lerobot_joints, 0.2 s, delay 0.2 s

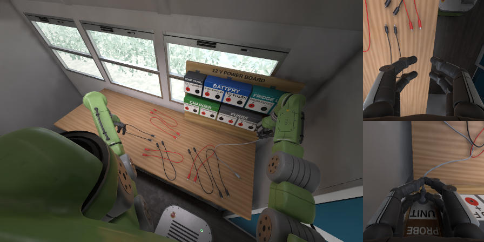R joints 4 34 49 18 138 122 41, 665 -233 216, 5 0 -100, -6 100 0, 0, tips 18 -3 146, 18 6 148, -18 9 145, -18 -12 145. L joints 53 -17 83 51 70 -159 18, 326 526 222, 0 0 -100, -100 -2 0, 26, tips 18 21 147, 18 -21 147, -18 -21 147, -18 21 147. Torso joints 738. Base. Camera 104 32 821, 59 26 -76, 40 -92 0
{"right_j1.pos": 3.7, "right_j2.pos": 34.4, "right_j3.pos": 49.3, "right_j4.pos": 17.8, "right_j5.pos": 138.0, "right_j6.pos": 122.5, "right_j7.pos": 40.6, "right_grip.pos": 0, "right_thumb_x.pos": 18.1, "right_thumb_y.pos": -2.8, "right_thumb_z.pos": 145.7, "right_index_x.pos": 18.4, "right_index_y.pos": 5.5, "right_index_z.pos": 147.5, "right_middle_x.pos": -18.4, "right_middle_y.pos": 9.0, "right_middle_z.pos": 145.0, "right_ring_x.pos": -18.4, "right_ring_y.pos": -12.1, "right_ring_z.pos": 145.5, "left_j1.pos": 53.4, "left_j2.pos": -16.9, "left_j3.pos": 82.8, "left_j4.pos": 51.3, "left_j5.pos": 70.1, "left_j6.pos": -159.3, "left_j7.pos": 17.9, "left_grip.pos": 21, "left_thumb_x.pos": 18.4, "left_thumb_y.pos": 21.2, "left_thumb_z.pos": 146.6, "left_index_x.pos": 18.4, "left_index_y.pos": -20.9, "left_index_z.pos": 146.7, "left_middle_x.pos": -18.4, "left_middle_y.pos": -20.9, "left_middle_z.pos": 146.7, "left_ring_x.pos": -18.4, "left_ring_y.pos": 20.9, "left_ring_z.pos": 146.7, "t1.pos": 738.0, "forward.pos": 0.0, "left.pos": 0.0, "turn_left.pos": 0.0}

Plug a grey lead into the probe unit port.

{"right_j1.pos": 3.6, "right_j2.pos": 33.8, "right_j3.pos": 50.2, "right_j4.pos": 17.9, "right_j5.pos": 137.7, "right_j6.pos": 123.0, "right_j7.pos": 40.2, "right_grip.pos": 3, "right_thumb_x.pos": 18.1, "right_thumb_y.pos": -15.7, "right_thumb_z.pos": 145.6, "right_index_x.pos": 18.4, "right_index_y.pos": 14.4, "right_index_z.pos": 144.9, "right_middle_x.pos": -18.4, "right_middle_y.pos": 15.1, "right_middle_z.pos": 145.1, "right_ring_x.pos": -18.4, "right_ring_y.pos": -15.2, "right_ring_z.pos": 145.1, "left_j1.pos": 53.5, "left_j2.pos": -17.1, "left_j3.pos": 83.0, "left_j4.pos": 51.3, "left_j5.pos": 70.2, "left_j6.pos": -159.4, "left_j7.pos": 17.9, "left_grip.pos": 20, "left_thumb_x.pos": 18.4, "left_thumb_y.pos": 20.5, "left_thumb_z.pos": 147.0, "left_index_x.pos": 18.4, "left_index_y.pos": -20.6, "left_index_z.pos": 146.8, "left_middle_x.pos": -18.4, "left_middle_y.pos": -20.6, "left_middle_z.pos": 146.8, "left_ring_x.pos": -18.4, "left_ring_y.pos": 20.6, "left_ring_z.pos": 146.8, "t1.pos": 737.9, "forward.pos": -0.3, "left.pos": 0.0, "turn_left.pos": 0.0}
